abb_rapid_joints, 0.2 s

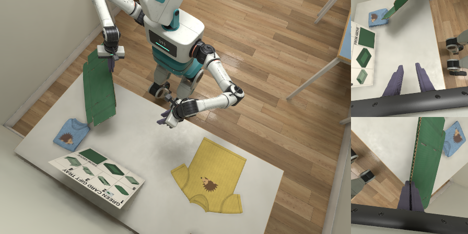R joints 146 24 -121 102 -58 83 11, 441 -147 279, 22 -18 -96, 75 -61 28, 2. L joints 103 62 -75 87 -65 93 -47, 502 276 284, 18 -47 -86, -97 -21 -9, 35. Torso joints 284. Base. Camera 748 524 1196, -30 -20 -93, -60 80 3
T_ROB_R: MoveAbsJ [145.8,24.0,-121.4,102.3,-57.8,83.1,10.8], vmax, fine, tool0;
T_ROB_R: g_MoveTo 1.9;
T_ROB_L: MoveAbsJ [103.1,61.5,-75.2,87.0,-64.8,92.7,-46.7], vmax, fine, tool0;
T_ROB_L: g_MoveTo 35.4;
Set_torso [284.5];
Set_base [0.0,0.0,0.0];

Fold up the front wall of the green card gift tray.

T_ROB_R: MoveAbsJ [145.2,20.8,-123.3,97.6,-55.1,84.3,16.6], vmax, fine, tool0;
T_ROB_R: g_MoveTo 0.0;
T_ROB_L: MoveAbsJ [103.2,61.5,-75.2,87.0,-64.8,92.7,-46.7], vmax, fine, tool0;
Set_base [0.1,0.0,0.0];
